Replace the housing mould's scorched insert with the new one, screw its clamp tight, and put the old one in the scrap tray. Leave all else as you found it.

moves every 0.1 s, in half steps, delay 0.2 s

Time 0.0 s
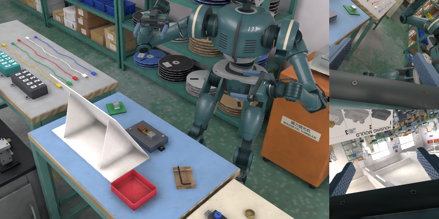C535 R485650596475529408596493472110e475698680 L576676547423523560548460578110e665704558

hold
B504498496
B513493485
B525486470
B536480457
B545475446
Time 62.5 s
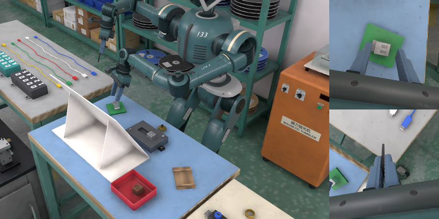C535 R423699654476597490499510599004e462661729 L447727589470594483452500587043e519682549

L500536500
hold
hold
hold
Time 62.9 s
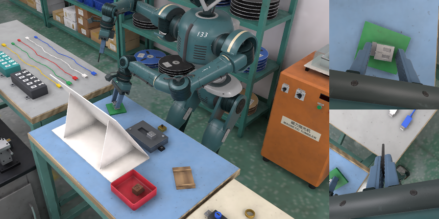C535 R423699654476597490499510599004e462661729 L447734589470594484453500588043e520686549

hold
L500500500500500500460
L500500500500500500460
L500500500500500500460
hold
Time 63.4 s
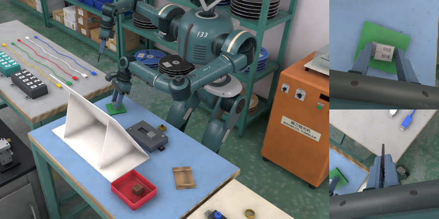C535 R423699654476597490499510599004e462661729 L447734589470594484453500588031e520686549

L500496500
L500478500
L501456498
L510434487501498498500
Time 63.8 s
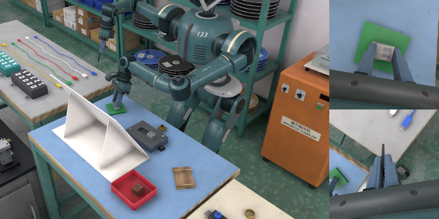C535 R423699654476597490499510599004e462661729 L447733589470594484453500588029e520685548

L518426471501494498500
L534448448503490499500
L550478427502488497500
L558494418502486497500
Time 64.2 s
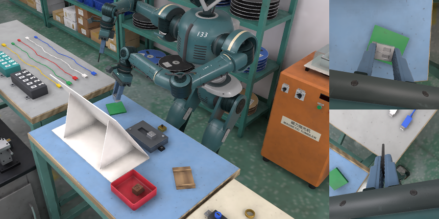C535 R423699654476597490499510599004e462661729 L451719583471594483450500586029e522679542

L559498416502486497500e558514438
L559500416503486495500
L559502416503486495500
L559502419502486497500
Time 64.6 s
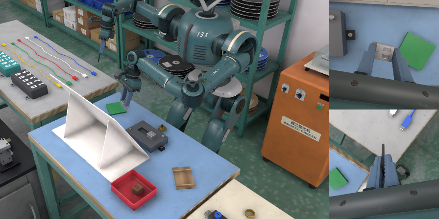C535 R423699654476597490499510599004e462661729 L463718564475595482441500581029e534681528

L559500419502486497500
L557502419503486495500
L551506425502488497500
L535522451501492498500
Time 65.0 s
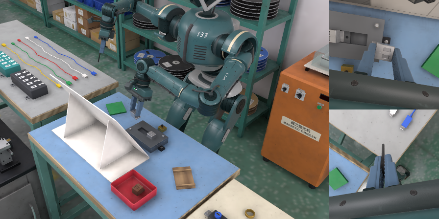C535 R423699654476597490499510599004e462661729 L476719546480596482433500574029e549682517

L516538479501496498500
L505528496
L500508500
hold
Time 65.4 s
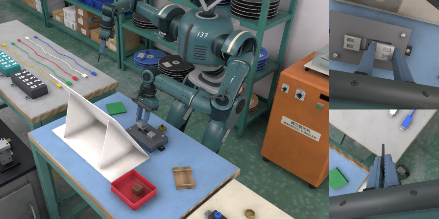C535 R423699654476597490499510599004e462661729 L480725539482597482430500572029e556685514

hold
L499502502
L501506503
L501508503
L500508500
L500508500
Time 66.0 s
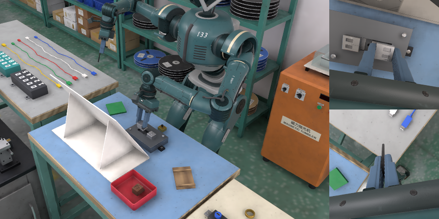C535 R423699654476597490499510599004e462661729 L480726540481597482430500572029e556685515

L500508500
L500508500
L500510500
L500508500
